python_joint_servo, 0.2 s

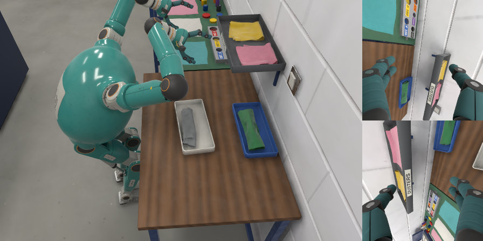R joints 154 77 -67 131 86 -99 -95, 453 -148 344, 83 -1 -56, -56 0 -83, 111, tips 0 -64 146, 12 63 147, -12 63 147. L joints 154 75 -67 129 -95 98 84, 459 129 348, 83 -2 -56, 56 -2 83, 111, tips 0 64 146, 12 -64 147, -12 -64 147. Torso joints 366. Base. Camera 89 -1152 1045, 18 65 -74, 96 -27 -1
right.servo_j([2.683, 1.351, -1.172, 2.281, 1.501, -1.732, -1.652])
right.gripper.move(0.111)
right.move_thumb(0.000, -0.064, 0.146)
right.move_index(0.012, 0.063, 0.147)
right.move_middle(-0.012, 0.063, 0.147)
left.servo_j([2.681, 1.312, -1.175, 2.252, -1.657, 1.702, 1.473])
left.gripper.move(0.111)
left.move_thumb(0.000, 0.064, 0.146)
left.move_index(0.012, -0.064, 0.147)
left.move_middle(-0.012, -0.064, 0.147)
torso.move(0.366)
base.move(0.000, 0.000, 0.000)

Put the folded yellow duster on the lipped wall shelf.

right.servo_j([2.672, 1.381, -1.164, 2.299, 1.518, -1.723, -1.665])
right.gripper.move(0.123)
right.move_thumb(0.000, -0.071, 0.146)
right.move_index(0.012, 0.070, 0.147)
right.move_middle(-0.012, 0.070, 0.147)
left.servo_j([2.673, 1.333, -1.171, 2.270, -1.643, 1.707, 1.474])
left.gripper.move(0.123)
left.move_thumb(0.000, 0.071, 0.146)
left.move_index(0.012, -0.071, 0.146)
left.move_middle(-0.012, -0.071, 0.146)
